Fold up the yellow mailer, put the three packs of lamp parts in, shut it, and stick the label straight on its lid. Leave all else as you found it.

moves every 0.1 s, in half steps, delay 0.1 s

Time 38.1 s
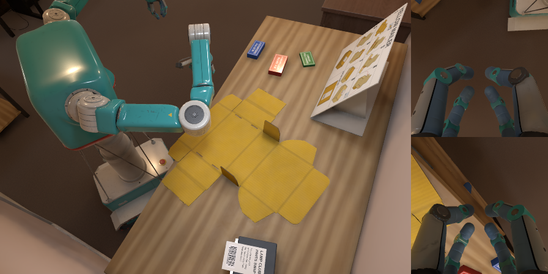C557 R473705455492598515532488594023t500482623i518500623m500519623r482500623e472675377 L420705561508599485468488406024t500519623i519500623m500481623r481500623e346665582

R504502502 B535541483
B546540480
B553539479
B556538478
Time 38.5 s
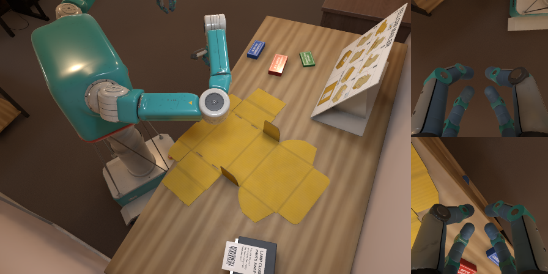C557 R488706466491598515531488594023t500482623i518500623m500519623r482500623e486675387 L434706571508599485469488406024t500519623i519500623m500481623r481500623e355665589

R498496498 L498496498 B555537477
L500498498 B550536477
B541536477
B528535477
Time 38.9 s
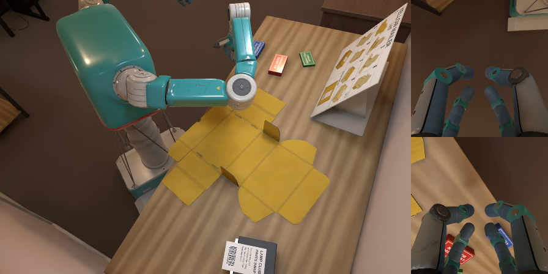C557 R508706478491598515530488595023t500482623i518500623m500519623r482500623e507675399 L453706583508598485470488406024t500519623i519500623m500481623r481500623e376665601

B514535476
B504535473
B500535470
B500533476
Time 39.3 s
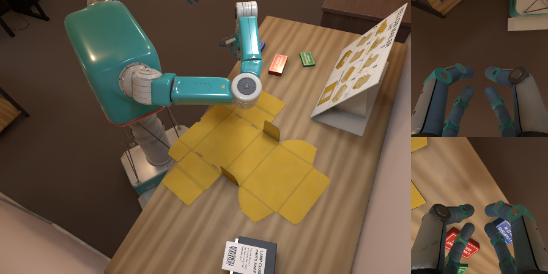C557 R513705475492598516535488593023t500482623i518500623m500519623r482500623e511675400 L463705583508598484465488407024t500519623i519500623m500481623r481500623e387665605

B500532477
B501532464
R500496494 B501530457
L500496500 B502529450
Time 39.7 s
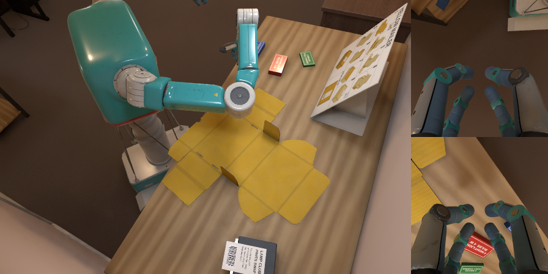C557 R514706466493598516542488590023t500482623i518500623m500519623r482500623e506675391 L472705578506599484458488410024t500519623i519500623m500481623r481500623e398665606

R500498498500502500500 B503527442
L502498498 B503525436
B504523428
B505520427
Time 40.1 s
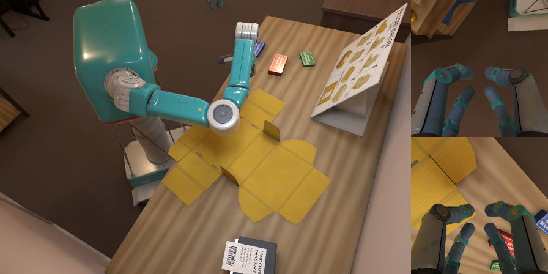C557 R513706447496598517557488581023t500482623i518500623m500519623r482500623e493675375 L491705564503598483443488419024t500519623i519500623m500481623r481500623e421665605

B505518421
R500498498 L502498498 B506515414
B507512416
B508509415
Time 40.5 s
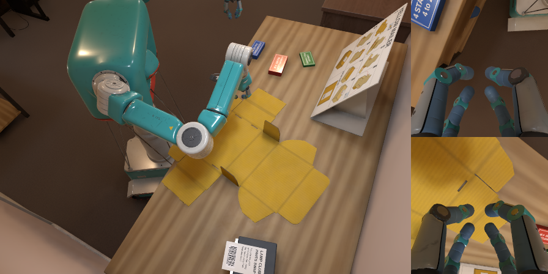C557 R507705423500598518574488567023t500482623i518500623m500519623r482500623e472675357 L511705541500599483427488433024t500519623i519500623m500481623r481500623e451665597

L500500500 B508507413
B509504414
B510501416
B510498417
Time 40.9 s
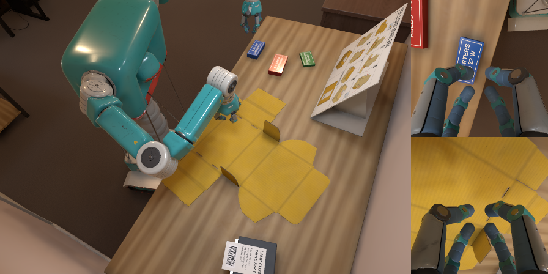C557 R495705398505598517588488547023t500482623i518500623m500519623r482500623e446675343 L528705512495599483413488453024t500519623i519500623m500481623r481500623e483665581

B510495419
B509492427
L500498500 B508490436
B508487443
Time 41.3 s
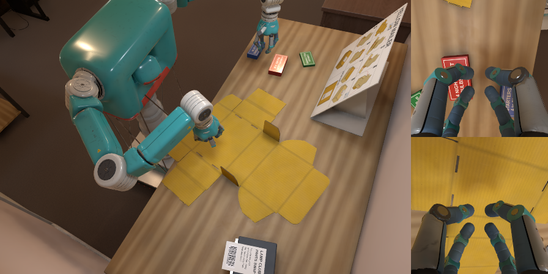C557 R479706377508598515596488524023t500482623i518500623m500519623r482500623e417675335 L539706479491599485404488475024t500519623i519500623m500481623r481500623e512665556

B507484451
L500498500 B505482460
B504480467
B504478469
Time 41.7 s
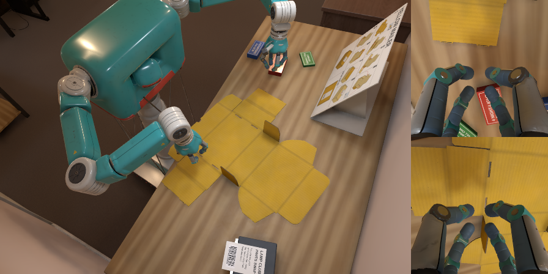C557 R466706365511598514599488508023t500482623i518500623m500519623r482500623e397675334 L542706456489599487401488491024t500519623i519500623m500481623r481500623e529665535

B503477474
L500498502 B503476480
B503475482
R498496500 B503474490
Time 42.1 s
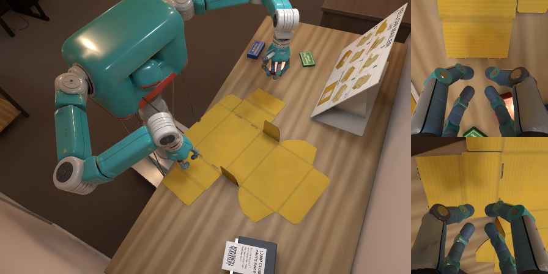C557 R460706360512598513599488501023t500482623i518500623m500519623r482500623e388675335 L542706446488598487401488498024t500519623i519500623m500481623r481500623e535665525

hold
hold
hold
hold
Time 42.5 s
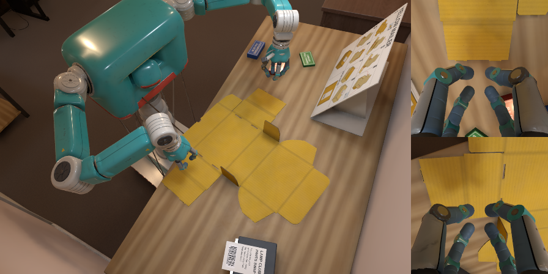C557 R459706360512598513599488500023t500482623i518500623m500519623r482500623e386675335 L542706445488599488401488499024t500519623i519500623m500481623r481500623e536665523

hold
hold
R500498502
hold
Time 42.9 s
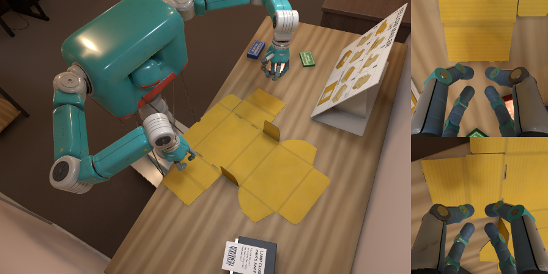C557 R458706360512598513599488500023t500482623i518500623m500519623r482500623e385675335 L541705445488599488401488500024t500519623i519500623m500481623r481500623e536665522

L498498502
R498498500 L498498502 B500500500
R481512483 L500516502
R456528462 L496536504
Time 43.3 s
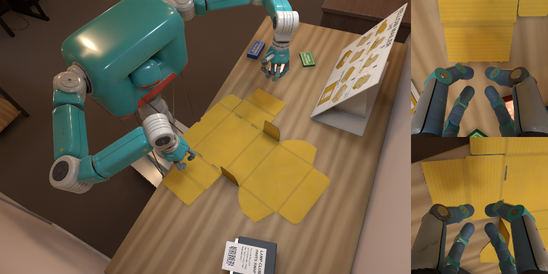C557 R456706360512599513599488498023t500482623i518500623m500519623r482500623e384675336 L540706444488598488401488501024t500519623i519500623m500481623r481500623e536665523

R458544450500496500500 L504552510500498500500
R460546448 L505556514
R454542452 L499550512500498500500
R452548452 L498550502
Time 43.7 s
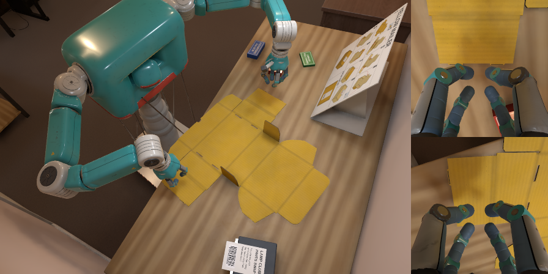C557 R449715349512598513599488501023t500482623i518500623m500519623r482500623e373679334 L542718447488598487401488499024t500519623i519500623m500481623r481500623e536670525

R464562463 L500554494500500500500
R479572481498500500500 L500552496
R490558494 L498540500
R498534500 L498526500
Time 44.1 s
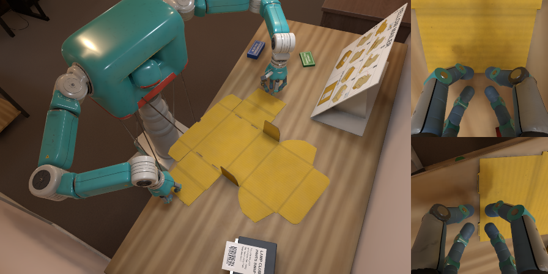C557 R443730342512599513599488502023t500482623i518500623m500519623r482500623e364684334 L542729446488598488401488498024t500519623i519500623m500481623r481500623e536675525

R500520502 L498520500
R500518502 L498518500
R498510502 L498510500
hold
